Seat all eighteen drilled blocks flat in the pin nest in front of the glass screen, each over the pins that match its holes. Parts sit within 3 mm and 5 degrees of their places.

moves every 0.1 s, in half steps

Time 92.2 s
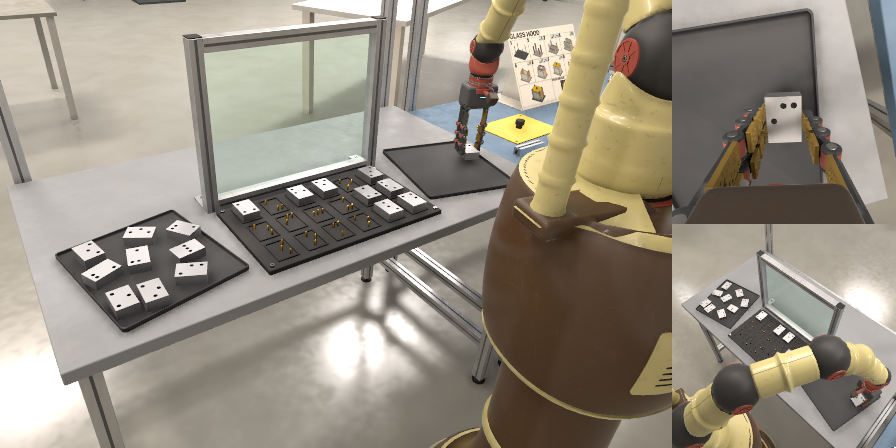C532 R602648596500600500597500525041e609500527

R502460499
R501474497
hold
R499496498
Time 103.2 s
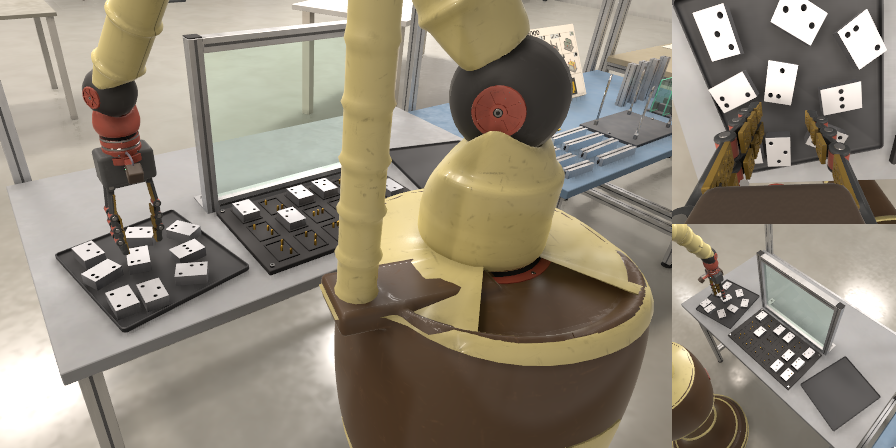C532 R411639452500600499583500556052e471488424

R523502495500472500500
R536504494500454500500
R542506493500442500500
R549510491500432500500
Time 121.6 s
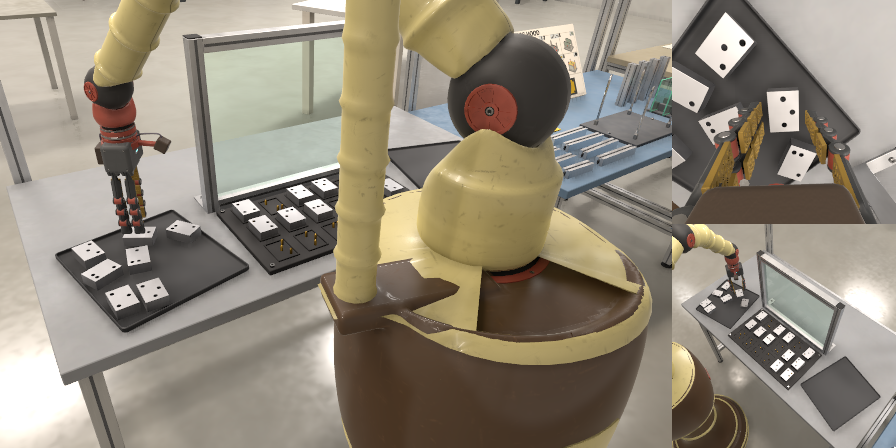C532 R400645480500600500493500600052e466505438

R503496498
R503502498
R503512498500498500500
R503520498
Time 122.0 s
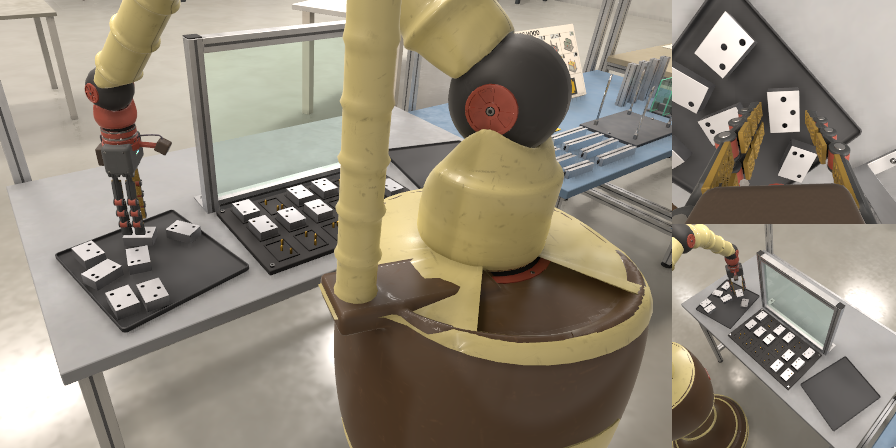C532 R400647479500600500493500600052e466506439

R502522499
R502522499500500500479
R502516499
R503510498
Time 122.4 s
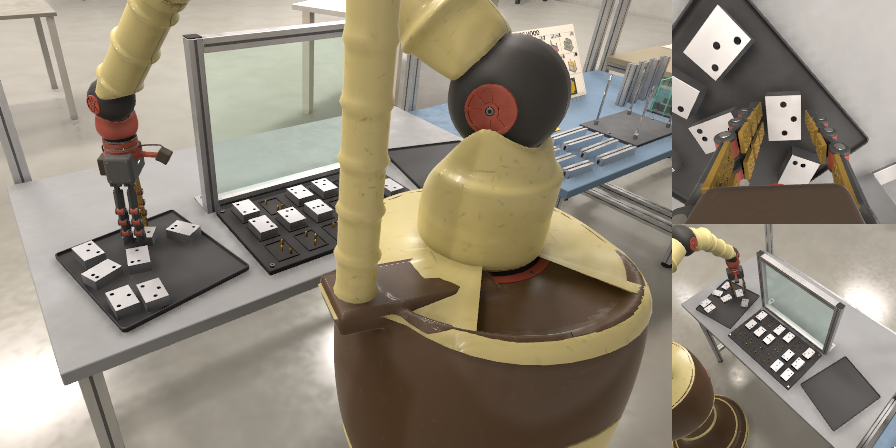C532 R400652479500600500493500600052e465510439

R503504498
hold
R502498499
hold
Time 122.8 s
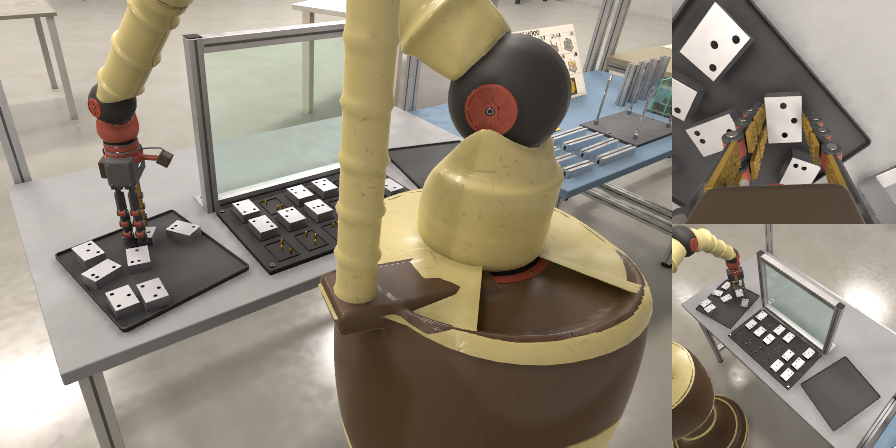C532 R400653479500600500493500600041e465510439

hold
hold
hold
R502494499
R503490498
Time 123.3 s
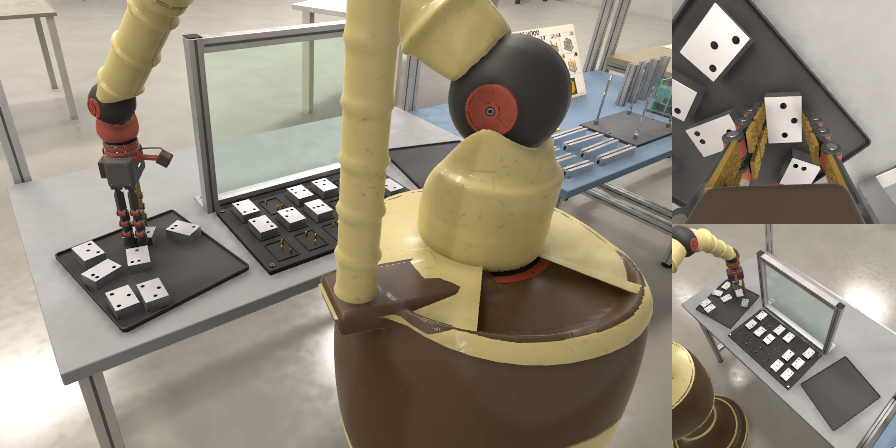C532 R400653479500600500493500600041e465510439

R503480498
R502466499
R502458499
R503458498
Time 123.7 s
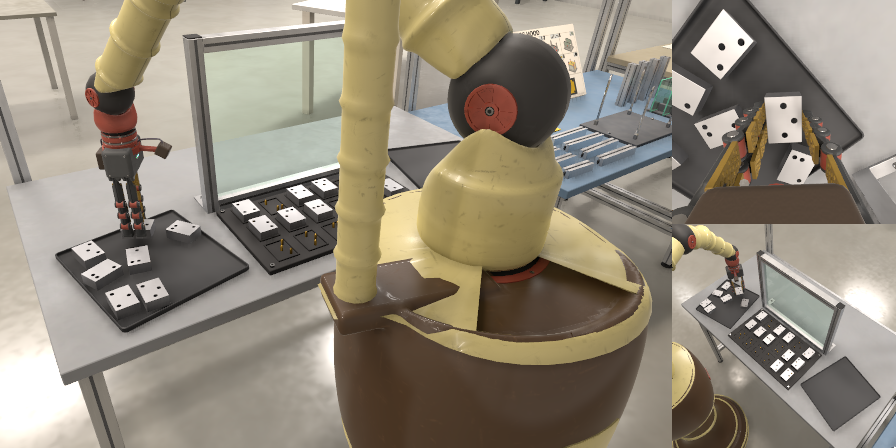C532 R400648479500600500493500600041e466507439

R504468500
R504482500
hold
hold
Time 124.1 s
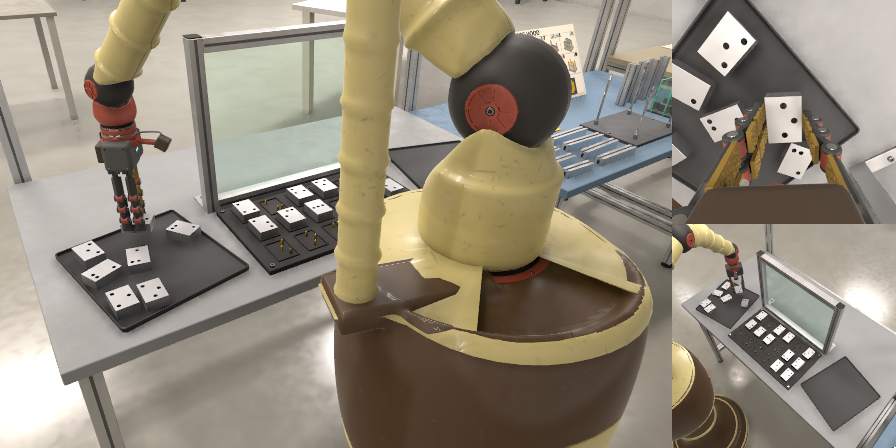C532 R400645479500600500493500600041e467504438

R502494499
hold
R501492497
hold
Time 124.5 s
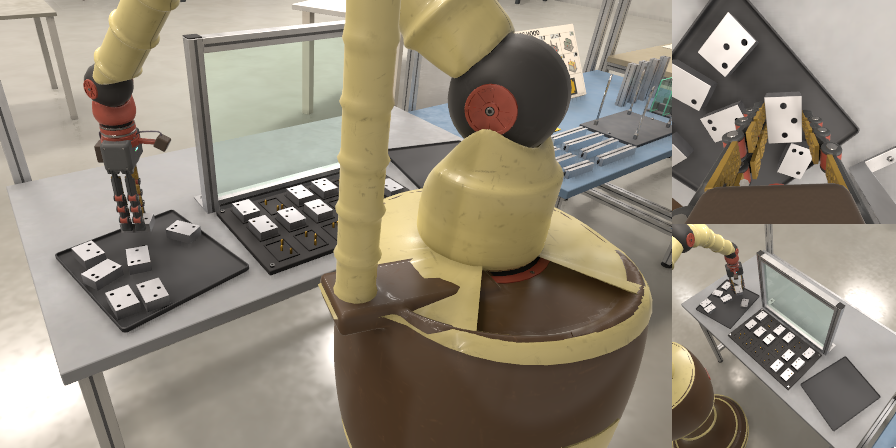C532 R400644479500600500493500600041e467504438

hold
hold
R518482498500508500500
R539470499500516500500
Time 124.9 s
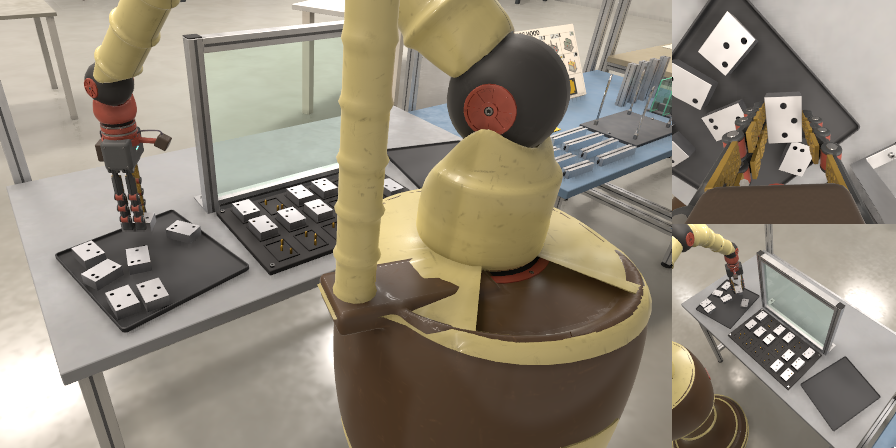C532 R401643479500600500496500600041e467503438

R570468499500526500500
R598478499500532500500
R617490499499538498500
R625494501499540498500
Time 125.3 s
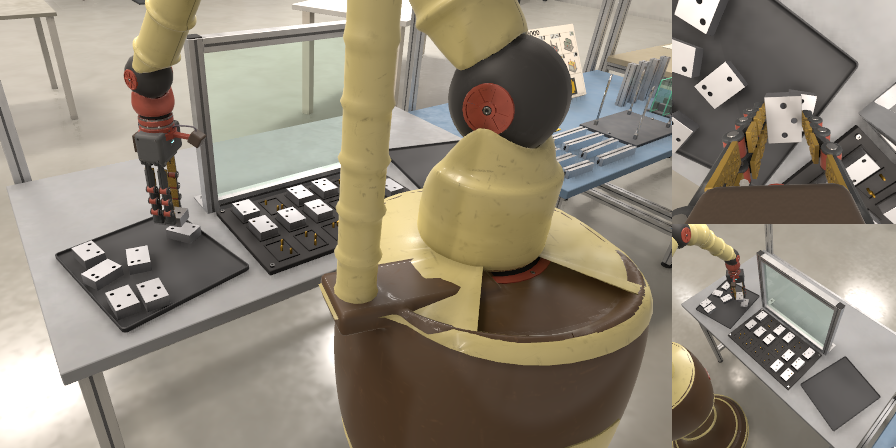C532 R421640480500600500520500598041e477492439

R627496500499542498500
R627496500499542498500
R628496498498542497500
R629496500500542496500
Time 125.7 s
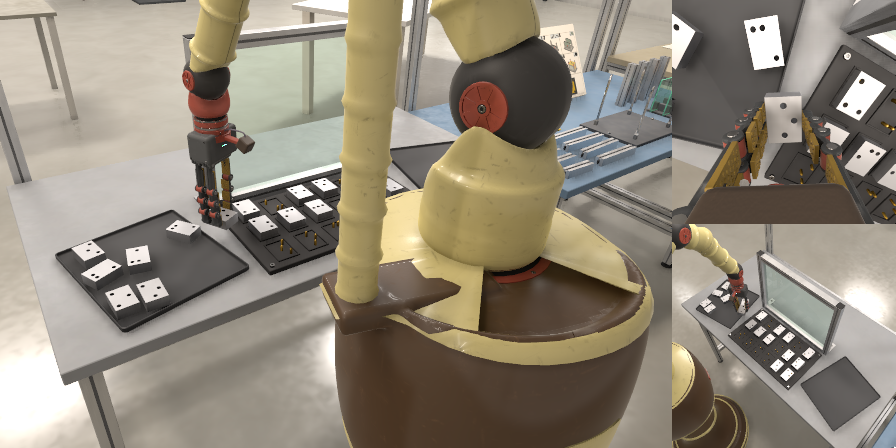C532 R447640480500600499548501588041e489484441

R628496501501542497500
R629496500499542498500
R628496498499542498500
R625496501499542498500
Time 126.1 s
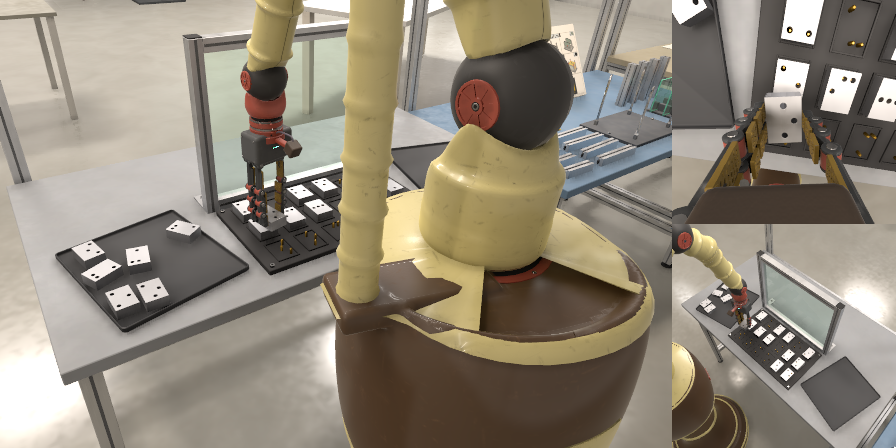C532 R473640480500600499572501570041e502478444

R614498498501538497500
R596502500501530497500
R567506499500516496500
R540510501499506498500
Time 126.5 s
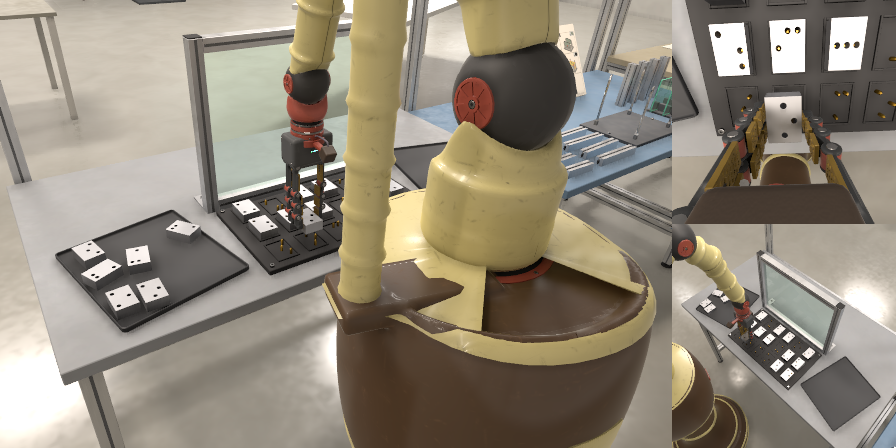C532 R490641481501600498583500556041e512476447

R519506500
hold
R503496498
hold
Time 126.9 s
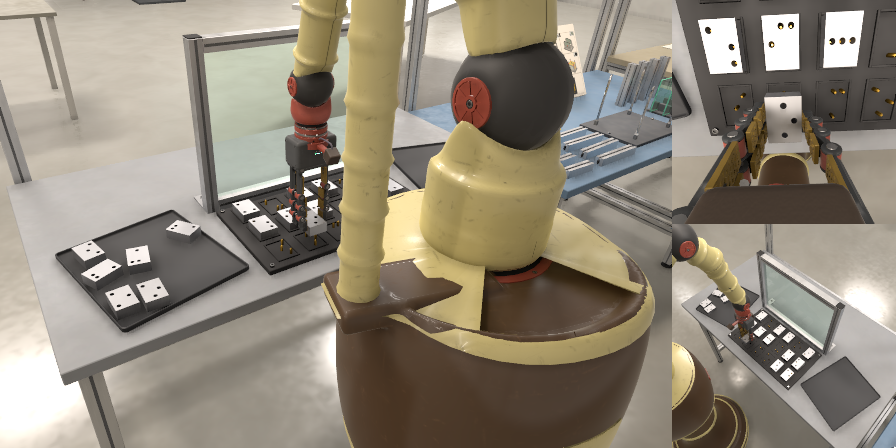C532 R491642481501600498583500556041e512476448

hold
hold
R503498501
hold
R503498501
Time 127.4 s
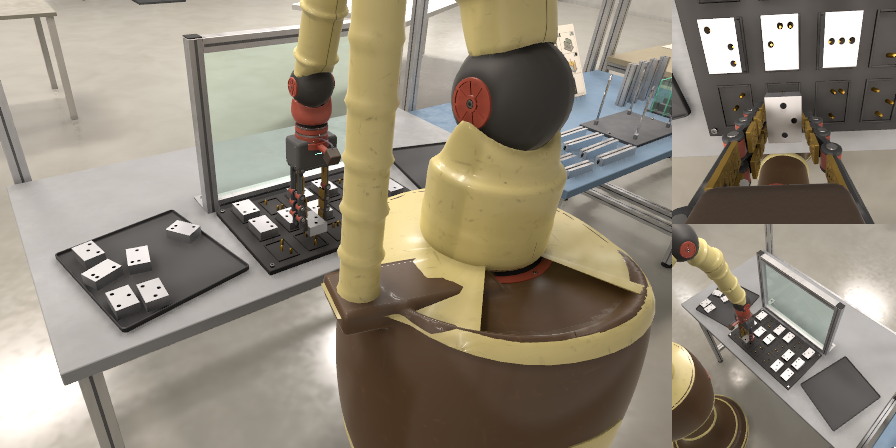C532 R492642481501600498583500556041e512477448

hold
R502496499
hold
R501500497
R502506496502500499500
R502514496
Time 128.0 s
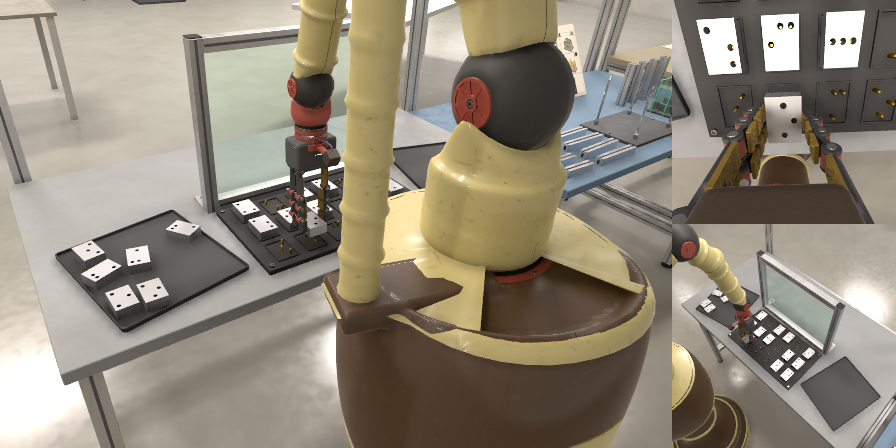C532 R491643481501600498583500556041e512477448

R503520498503500501500
R502520499
R502518499
R502516499
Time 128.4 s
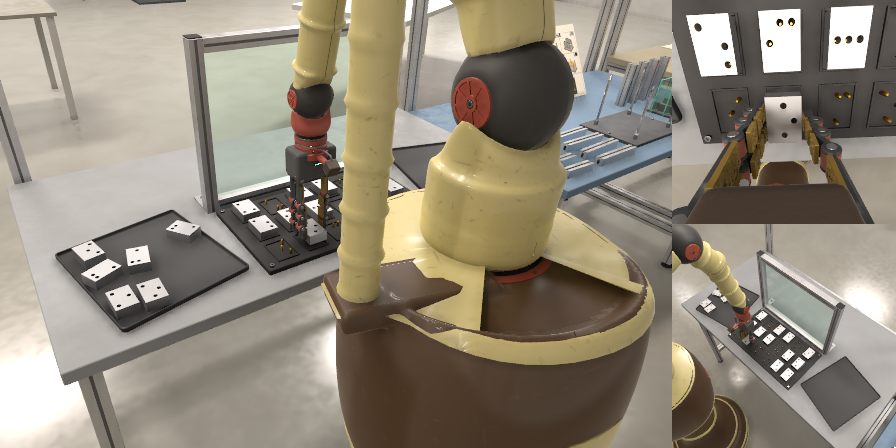C532 R491648481501600500583499556041e510481450

R503516498
R503512498
hold
hold
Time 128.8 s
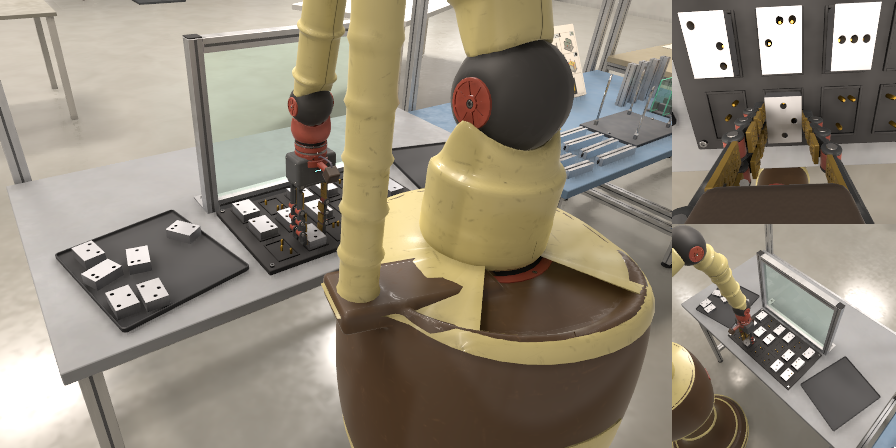C532 R491651481501600500583500556041e510483451

hold
hold
R503498498500500500515
R503498498500500500511
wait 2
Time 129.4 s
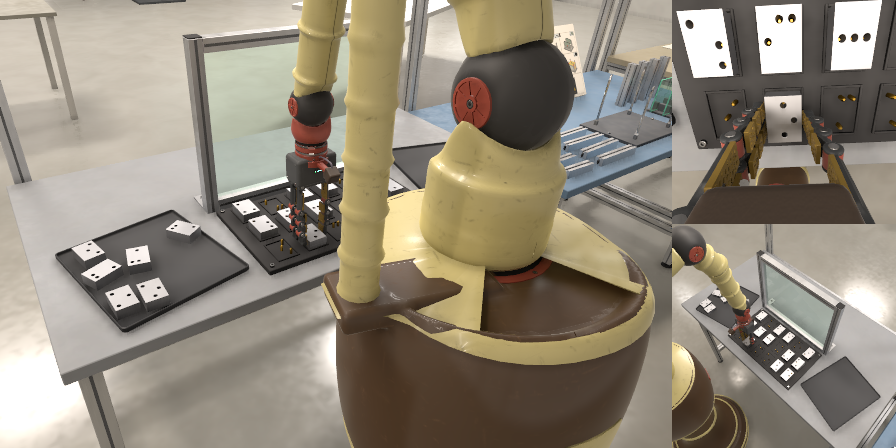C532 R492651481501600500583500556047e510483452

hold
hold
R500484500
R499462498500502500500
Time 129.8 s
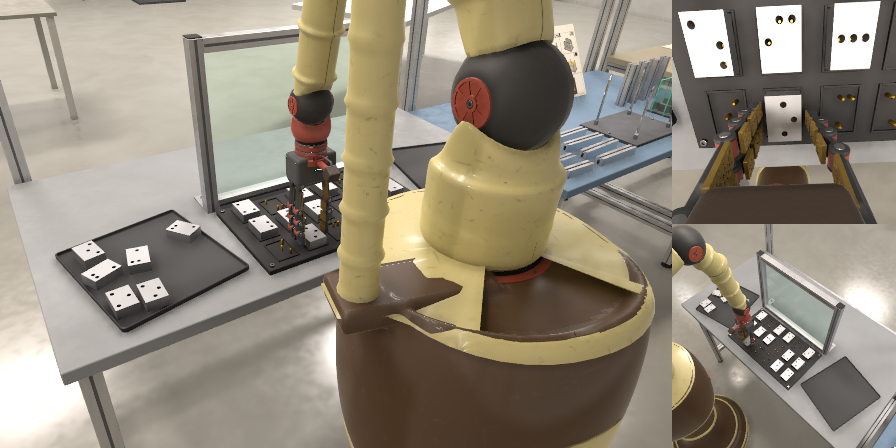C532 R491650481501600500583499556052e510483451

R484450501500518500500
R462454503500548500500
R438468506500572500500
R422482506500586500500
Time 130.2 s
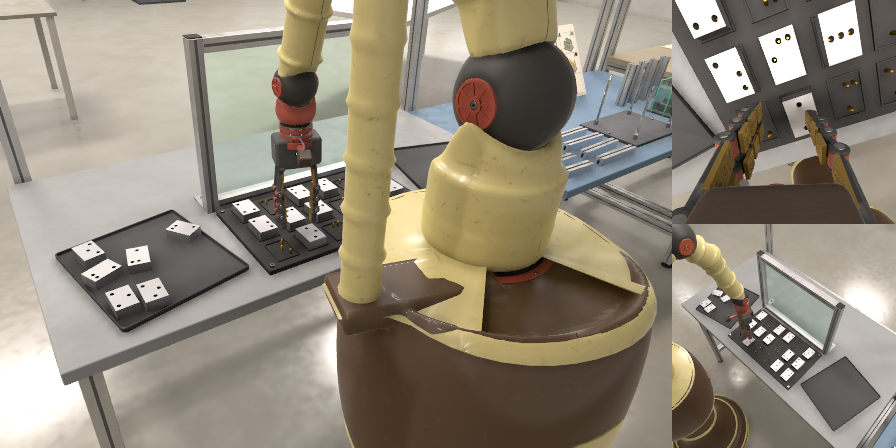C532 R482642481501600500597499523052e508478447

R416492505500592500500
R413494504501594502500
R415496503499594503500
R415496503499594503500
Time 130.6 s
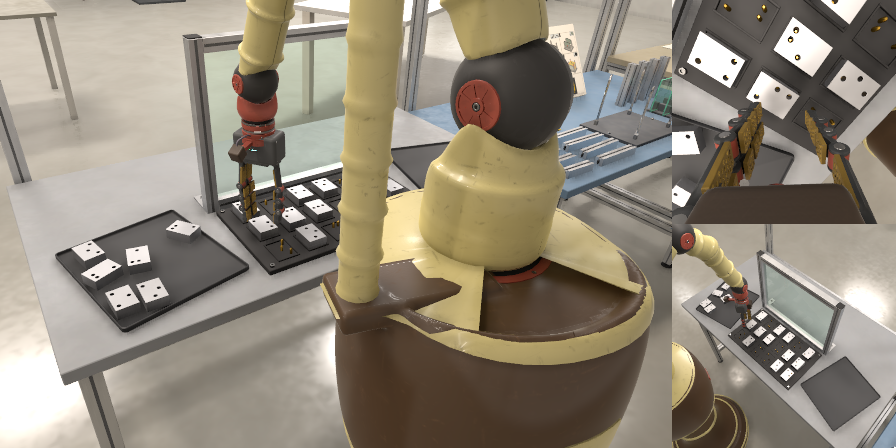C532 R466642482501600499594499466052e499480445

R416496505501592502500
R416496505501592502500
R413496504501594502500
R413496504501594502500
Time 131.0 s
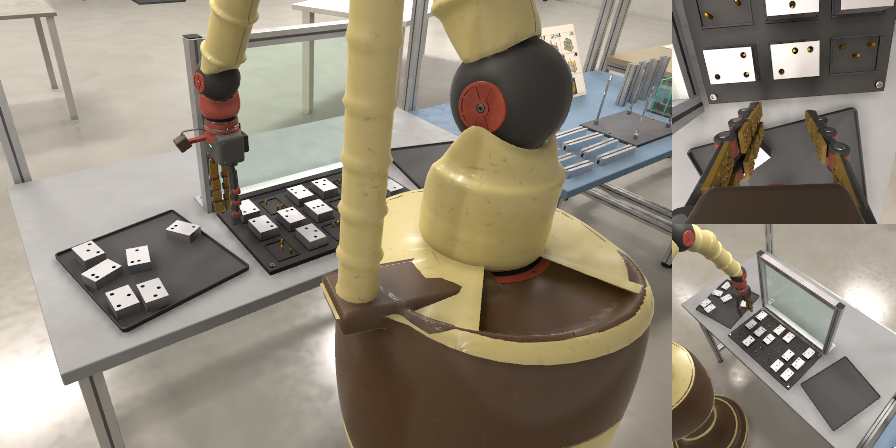C532 R446642483501600499546499411052e490485444

R414496506501592502500
R416498505501592502500
R422500503501588502500
R431506503501578502500
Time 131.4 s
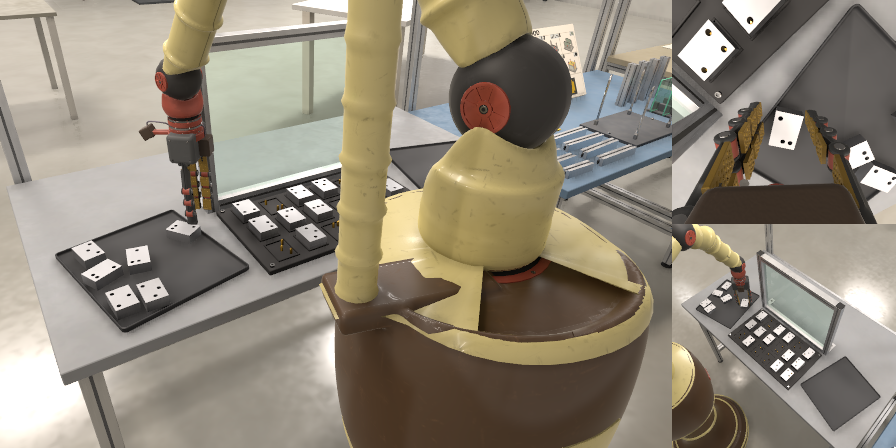C532 R429642484501600499485500401052e482491443

R445510503501558502500
R465516500501532502500
R481514500
R494506499501502502500
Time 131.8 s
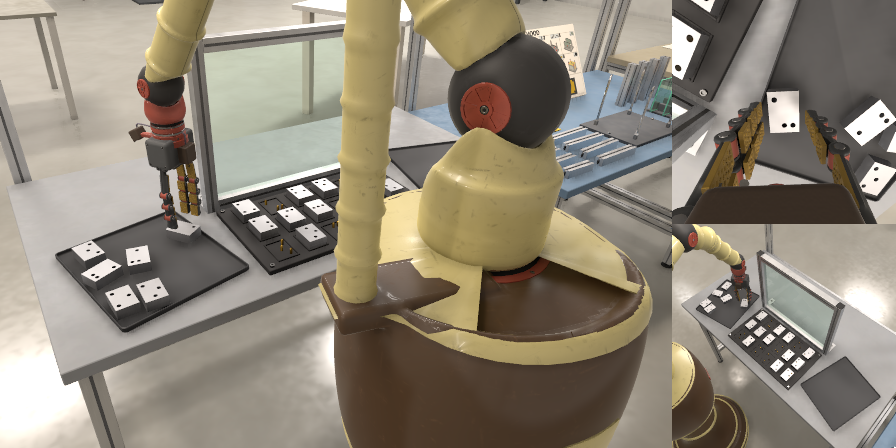C532 R422646485500600500465500406052e477496443

hold
hold
hold
hold
R502506499
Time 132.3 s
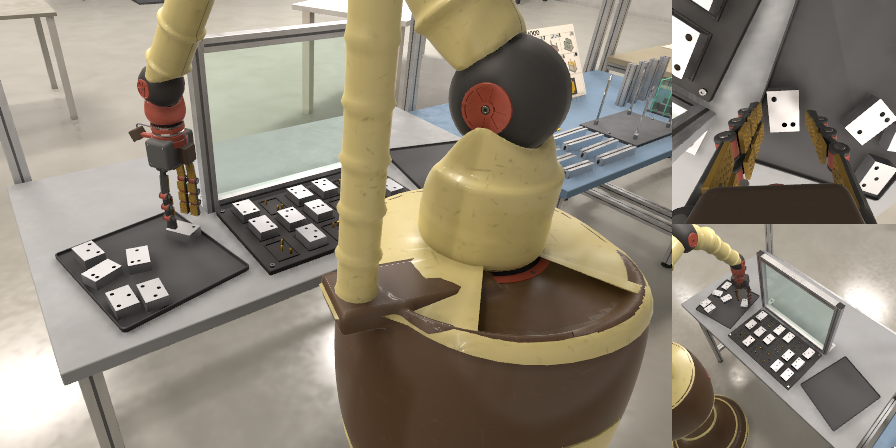C532 R422646485500600500465500406052e477497443

R503514498500498500500
R503520498
R502520499500498500479
R503518498
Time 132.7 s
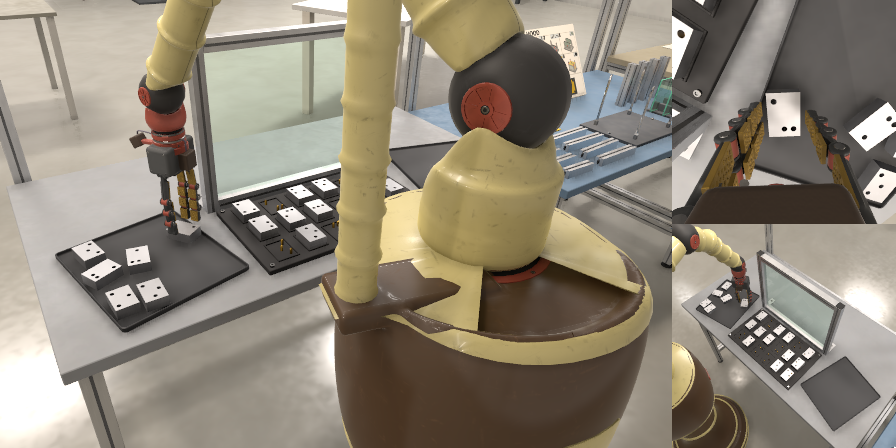C532 R421650485500600500466500406052e476500444

R503516498
R502508499501500502500
R502502499
hold
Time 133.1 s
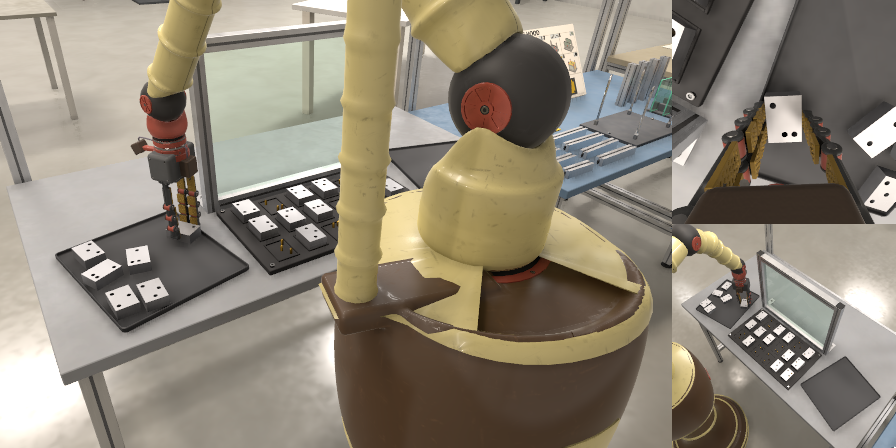C532 R422653485500600500466500406042e475502444

hold
hold
hold
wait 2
R503492498
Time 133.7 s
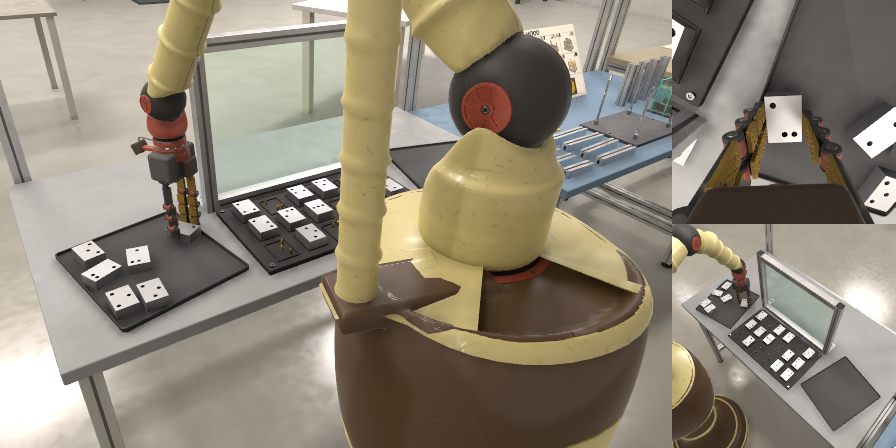C532 R422653485500600500466500406041e475502444

R503486498
R502474499
R502462499
R502458499
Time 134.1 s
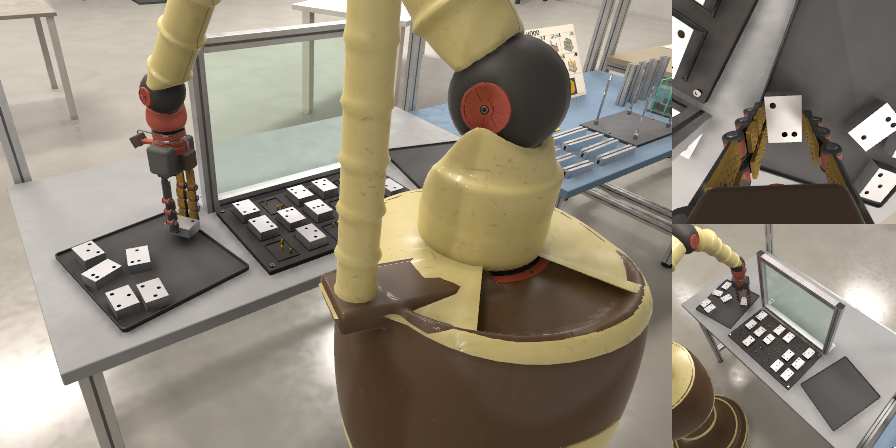C532 R422648485500600500466500406041e476499443

R503462498
R502474499
hold
hold
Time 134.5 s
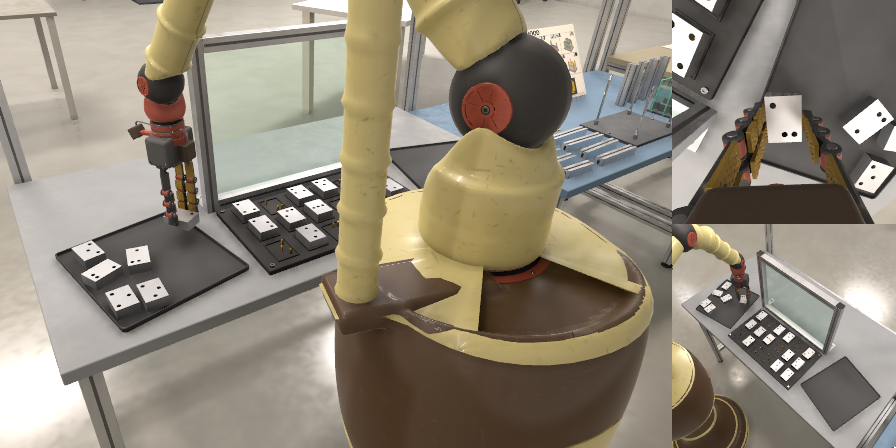C532 R422644485500600500466500406041e477496442

hold
R509486504500484500500
R519476507500468500500
R533474515500448500500
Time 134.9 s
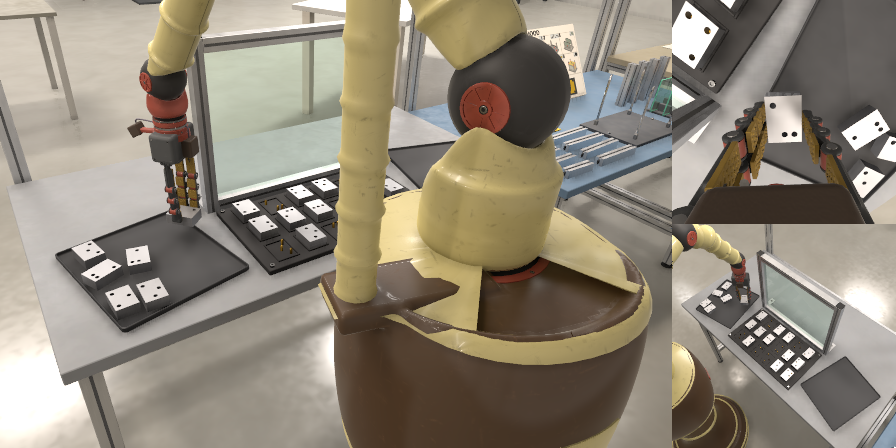C532 R423642486500600500480500402041e478494443

R548480520500434500500
R559486523500422500500
R564488524500416500500
R567494522499414498500
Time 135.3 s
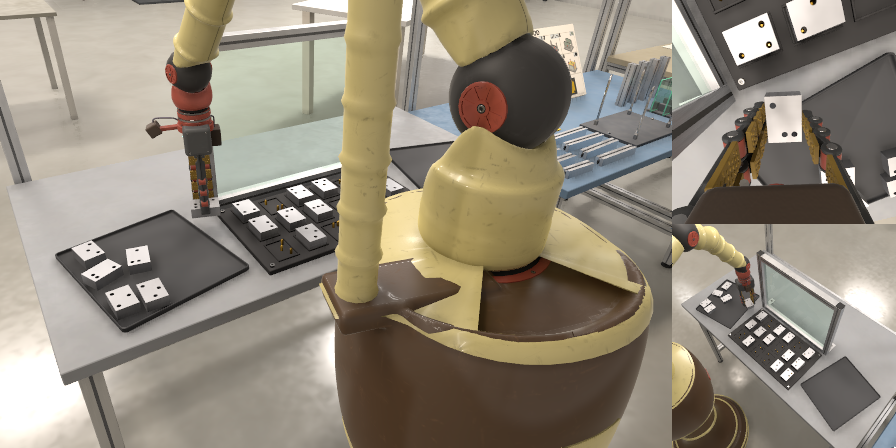C532 R435640491500600500535500406041e484490445

R567496522501412497500
R567496522501412497500
R567494522499412498500
R567494525500412500500
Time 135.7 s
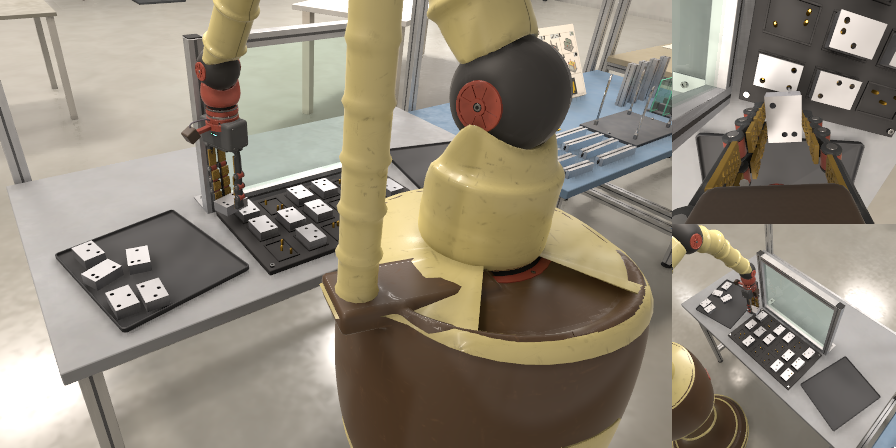C532 R447640495500600500578500438041e491487449

R566496527500412500500
R562496532502414499500
R559496539501414497500
R553498545499412498500
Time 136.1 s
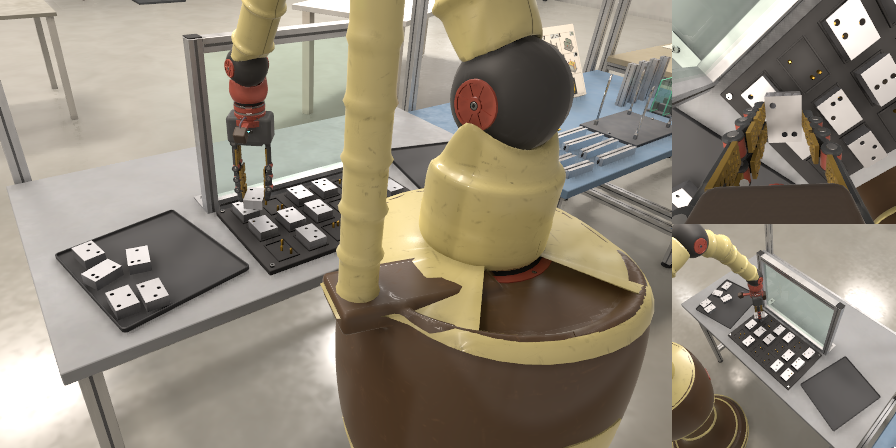C532 R461640503500600500600500502041e498486453

R547498549500412500500
R537498548500422500500
R527500544502434499500
R519504535502458499500
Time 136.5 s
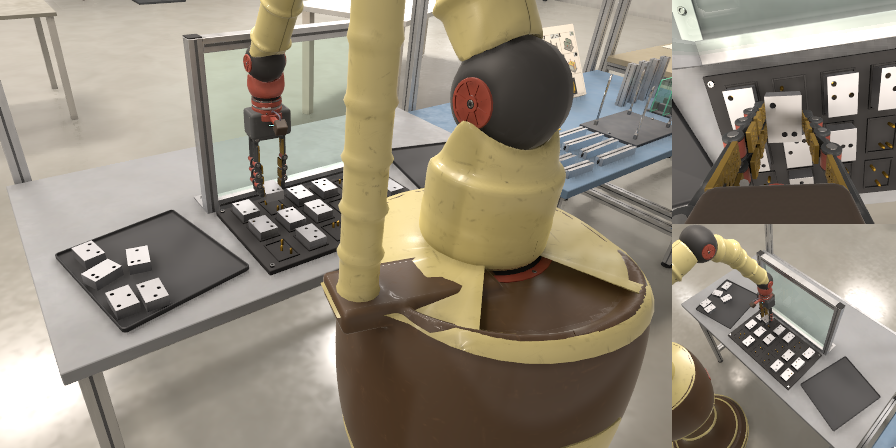C532 R467641513500600500586500552041e502488458

R513510525503480501500
R507504515
hold
R503494498500500500500
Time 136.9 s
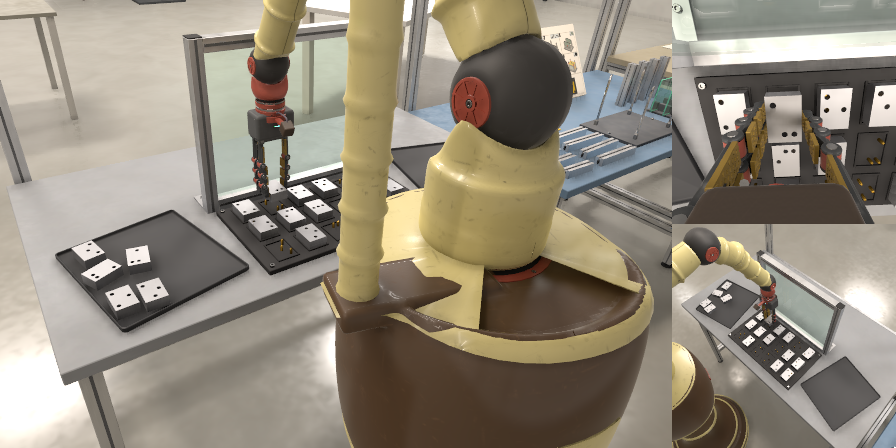C532 R468643516500600501583499555041e503490461

hold
hold
R502504499498500501500
R502514499
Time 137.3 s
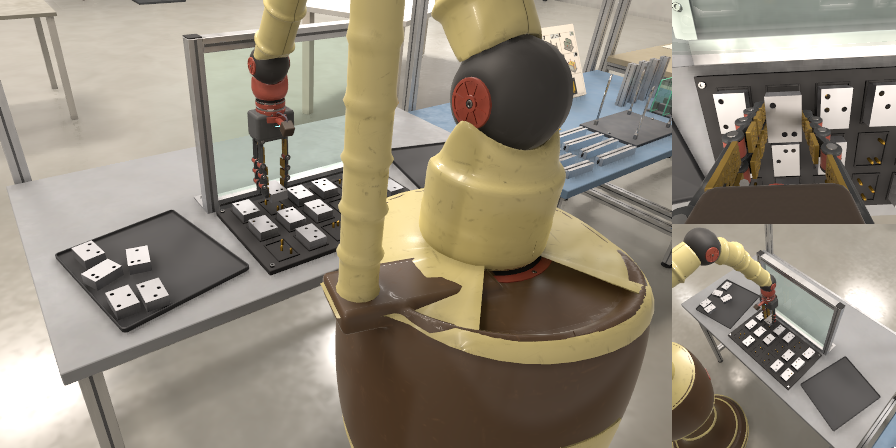C532 R468643516500600500583500556041e503491461

R503520498
R502520499
R502518499
R503518498
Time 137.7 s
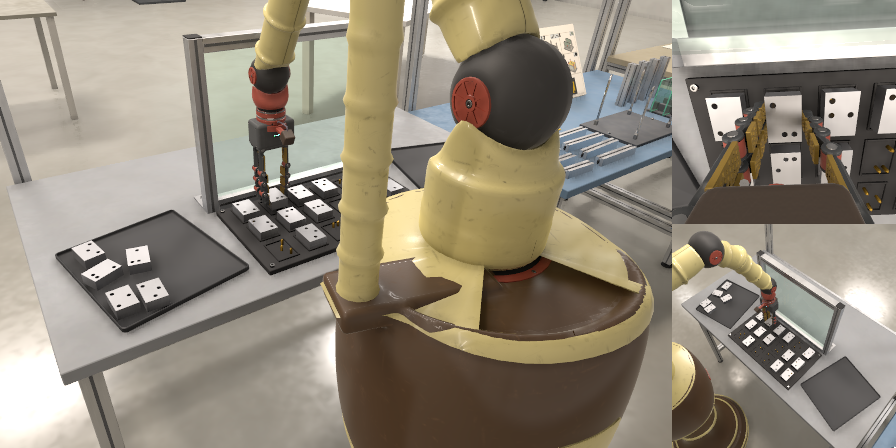C532 R468649516500600500583500556041e502494463

R503516498
R502512499
R502506499
hold
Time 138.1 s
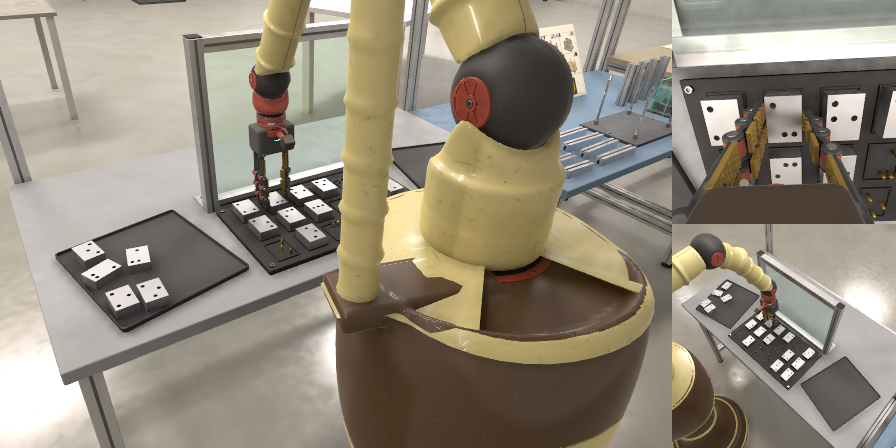C532 R468651516500600500583500556041e502496464

hold
R502502496498498501515
R502502496498500501511
R503502498500500500500
hold
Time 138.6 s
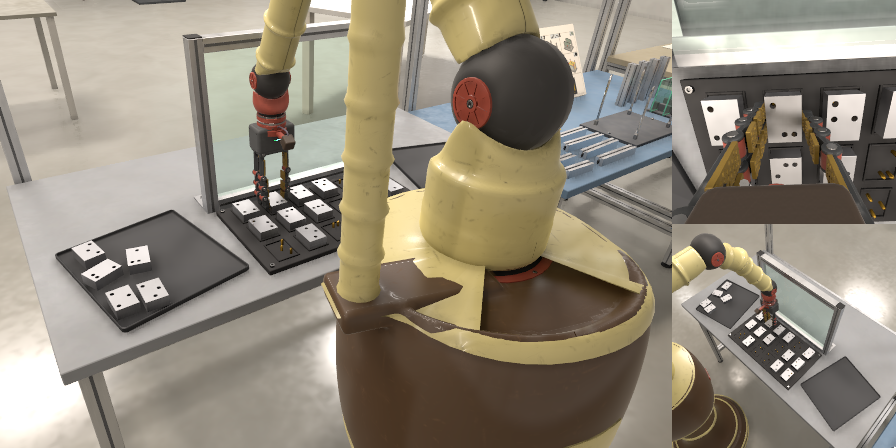C532 R468651516500600500583500556043e502497464

hold
hold
R502482496
R500460496
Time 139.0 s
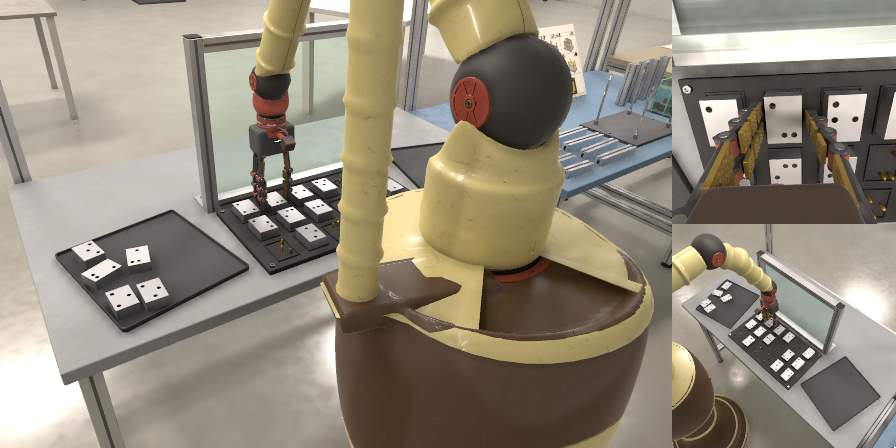C532 R468651516500600500583500556052e502496464

R482446483500498500500
R457450456500496500500
R428466432500494500500
R409482420500492500500
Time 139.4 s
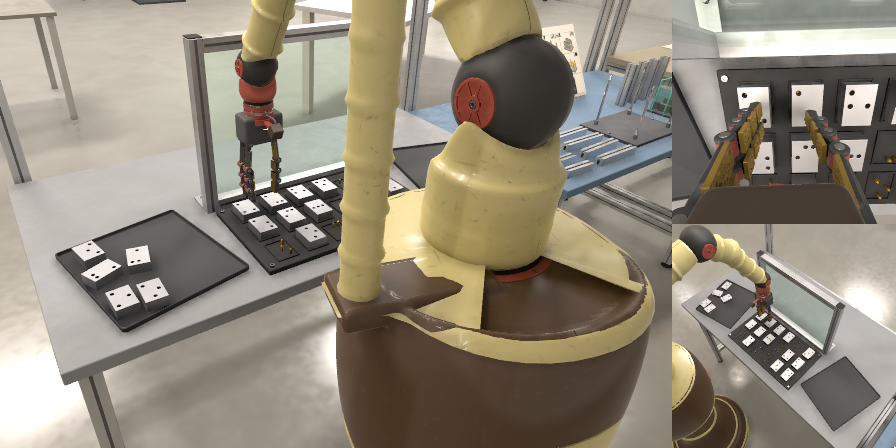C532 R460642508500600500581500558052e498489456

R400492418500492500500
R397496420498492501500
R396496423498492501500
R396496426498494501500
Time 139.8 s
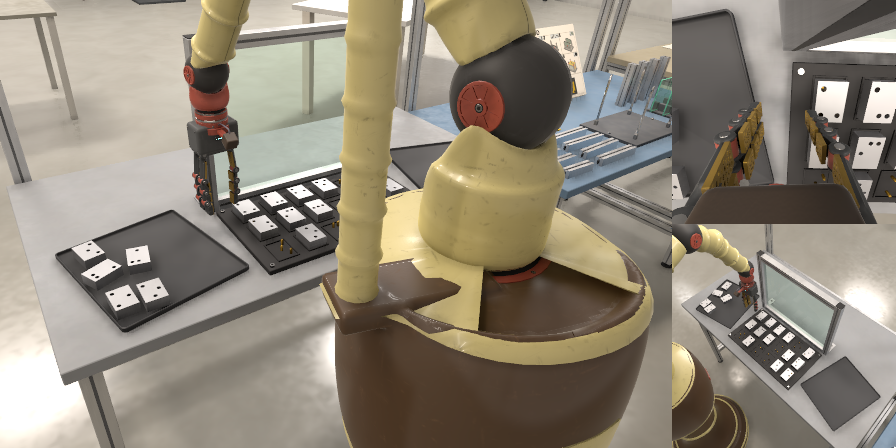C532 R439641492500600500578500563052e486490447

R392496428498494501500
R389496430499492503500
R386496434499492503500
R386496437501492502500
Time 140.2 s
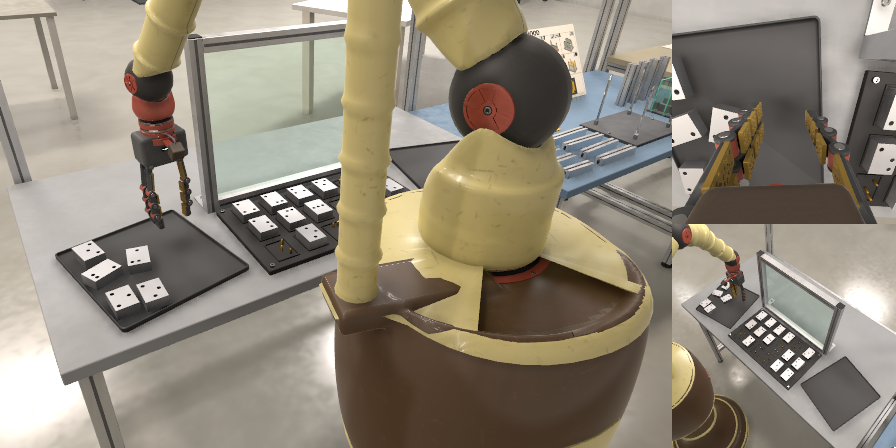C532 R419641479500600500575500566052e474494438

R384498442500492500500
R384498445499492503500
R390500451499492503500
R401502458499494503500
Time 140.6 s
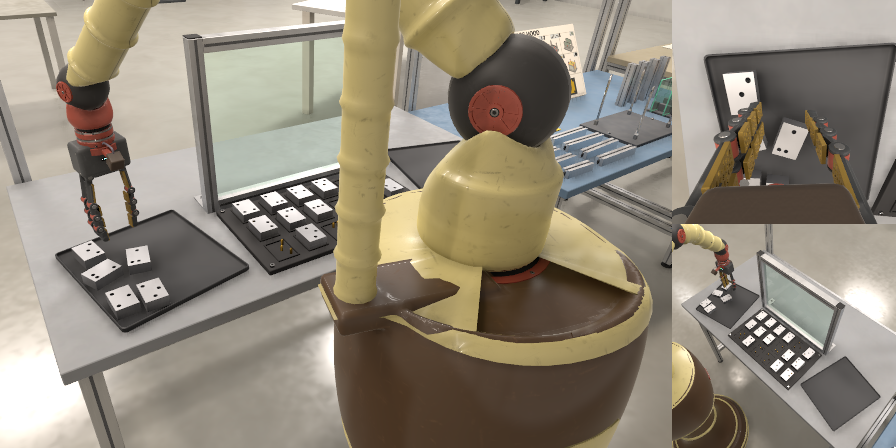C532 R392642466501600500571499570052e463503430

R425510469499496503500
R453516482
R480516491
hold
